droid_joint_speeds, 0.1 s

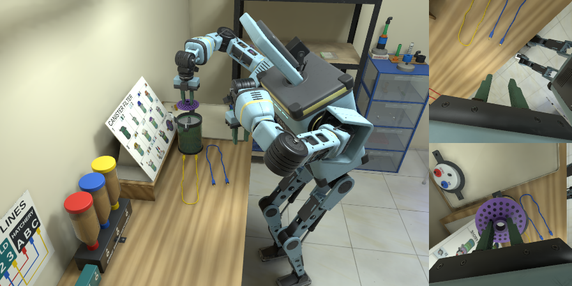R joints -24 125 58 106 -68 87 -15, 470 -317 239, 0 0 -100, -86 51 0, 28. L joints 132 32 -78 121 113 -100 10, 359 102 277, 0 0 -100, -99 -14 0, 36. Torso joints 417. Base. Camera 740 1054 977, -23 -79 -57, -96 28 0

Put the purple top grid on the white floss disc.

[-0.14, 0.24, -0.01, -0.19, 0.03, -0.14, 0.01, 0.86, 0.00, 0.00, 0.00, 0.00, 0.00, 0.00, 0.00, 0.67, 0.000, 0.000, 0.000, 0.00]
